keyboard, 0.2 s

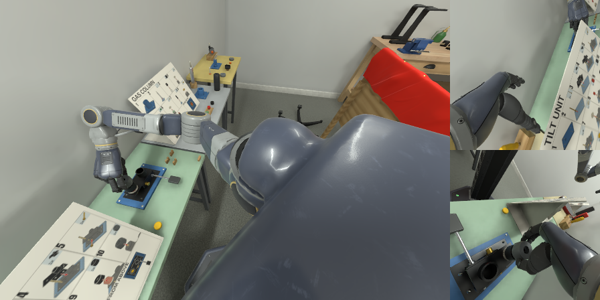R -374 503 269, -14 99 -4, 28 0 -96, 39, tips 15 20 124, 24 73 125, 6 74 125, -10 42 56, -22 41 51. L -483 300 -177, 0 100 0, 61 0 -80, 96, tips 15 12 123, 21 -106 124, 4 -106 125, -13 -107 122, -28 -104 102. Base. Head -57 50. Camera 625, 0 77 64, 100 0 0

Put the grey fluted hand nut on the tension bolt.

R> a1 f1 e3 x15
